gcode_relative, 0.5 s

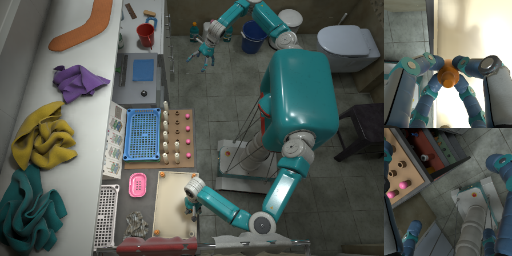R 456 -268 228, 32 21 -92, -90 -22 -37, 126, tips 0 -75 122, 58 0 123, 0 77 121, -58 0 123. L 426 491 95, -1 28 -96, 64 74 21, 17, tips 0 16 123, 15 0 123, 0 -15 123, -16 0 123. Base. Camera 436 635 1316, 2 -42 -91, -100 -9 1

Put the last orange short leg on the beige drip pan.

T2 G91 G1 X-0.9 Y87.4 Z-21.3 A-0.5 B0.7 C16.0 S2.1
